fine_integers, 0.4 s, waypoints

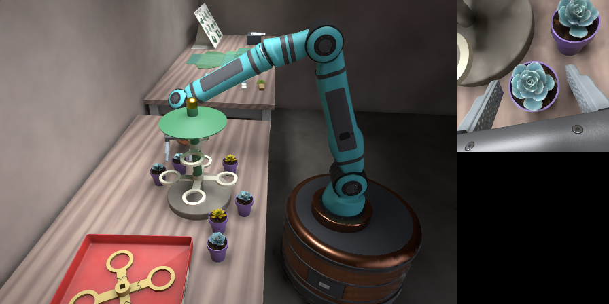R 752 -80 64, 19 64 -74, 96 -28 0, 77. Base. Camera 779 913 747, -18 -81 -56, -97 22 -1
75231,-8025,6375,-20720,-15464,-7937,7743,0,0,0

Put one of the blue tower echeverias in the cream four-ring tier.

75213,-8047,6391,-20720,-15461,-7934,7142,36,-34,1
